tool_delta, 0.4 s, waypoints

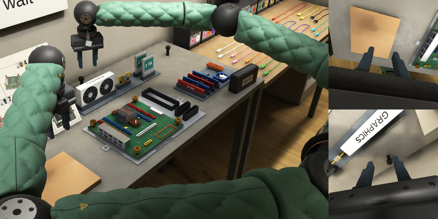R -272 683 1275, -8 99 9, -90 -3 -44, 44. L -273 648 819, 1 100 0, 65 0 76, 42. Camera 823, 2 57 82, 100 -3 0

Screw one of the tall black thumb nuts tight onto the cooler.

R448513564499495467500 L500500500
